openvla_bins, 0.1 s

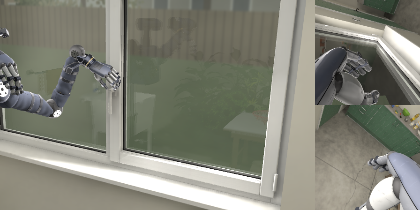R -489 -54 1182, -3 97 24, 90 13 -42, 96, tips 15 -12 123, 21 106 124, 4 106 125, -13 107 122, -28 104 102. L -222 -82 1722, 38 73 57, -78 -7 62, 41, tips 15 -20 124, 21 -76 125, 4 -76 125, -12 -77 122, -28 -79 109. Camera 1705, 3 -97 -24

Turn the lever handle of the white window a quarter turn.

128 128 128 128 128 128 255 128 128 128 128 128 128 128 128 128 128 128 128 128 128 128 123 140 141 140 122 124 118 128 128 128 128 128 128 128 128 128 128 128 128 128 128 128
